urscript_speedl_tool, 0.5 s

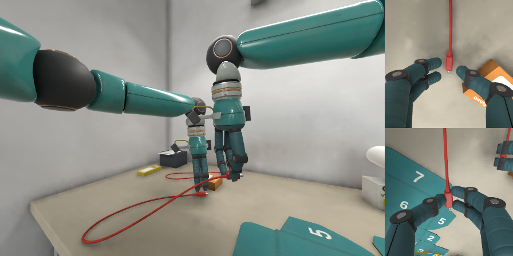R 81 90 268, 7 100 4, -10 -3 100, 6, tips 0 -12 145, 12 11 146, -12 11 146. L 25 173 399, 7 100 -4, -5 4 100, 21, tips 0 19 146, 12 -18 147, -12 -18 146. Base. Head 7 0. Camera 1063, 0 0 100, 100 0 0

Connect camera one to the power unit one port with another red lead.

speedl(in_tool([0.000, 0.000, 0.000, 0.00, 0.00, 0.00]), a=5) # right
rq_move(255) # right
set_thumb([0.000, 0.000, 0.000]) # right
set_index([0.000, 0.000, 0.000]) # right
set_middle([0.000, 0.000, 0.000]) # right
speedl(in_tool([0.003, 0.002, 0.042, 0.00, 0.00, 0.00]), a=5) # left
rq_move(212) # left
set_thumb([0.000, 0.000, 0.000]) # left
set_index([0.000, 0.000, 0.000]) # left
set_middle([0.000, 0.000, 0.000]) # left
set_base([0.000, 0.000, 0.000])
set_head([0.00, 0.00])
